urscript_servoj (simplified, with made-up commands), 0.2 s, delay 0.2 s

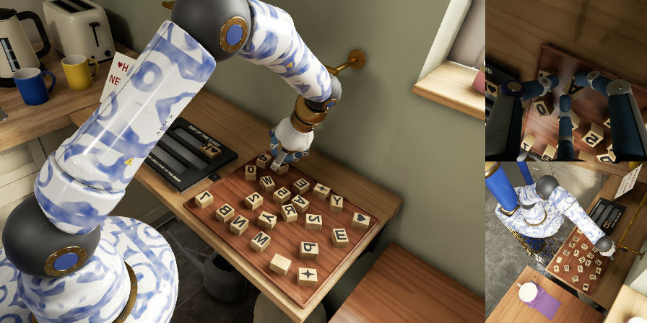R joints 9 41 3 90 24 50 79, 589 23 43, 6 34 -94, -18 -92 -35, 28, tips 0 -20 145, 21 10 146, -20 10 146. Torso joints 582. Base. Camera 20 -359 605, 57 51 -65, 69 -72 4
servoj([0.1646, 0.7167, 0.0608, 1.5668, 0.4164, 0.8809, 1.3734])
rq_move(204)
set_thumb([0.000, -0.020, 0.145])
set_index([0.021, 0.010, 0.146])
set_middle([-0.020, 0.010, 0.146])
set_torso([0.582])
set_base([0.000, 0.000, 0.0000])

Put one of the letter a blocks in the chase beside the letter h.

servoj([0.1624, 0.6937, 0.0564, 1.5608, 0.4118, 0.9082, 1.3852])
rq_move(234)
set_thumb([0.000, -0.018, 0.144])
set_index([0.014, 0.008, 0.143])
set_middle([-0.014, 0.008, 0.143])
set_base([0.000, 0.000, 0.0006])
